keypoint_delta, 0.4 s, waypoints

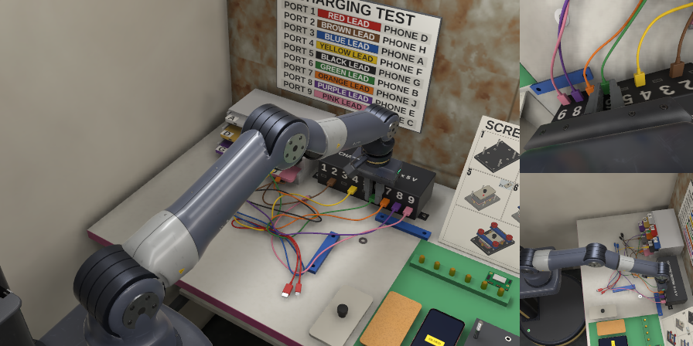R 258 939 1089, 6 100 6, -83 1 56, 15. Base. Camera 980, -1 62 78, 100 2 0

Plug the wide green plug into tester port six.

R495505491506497524518496516 B500500500
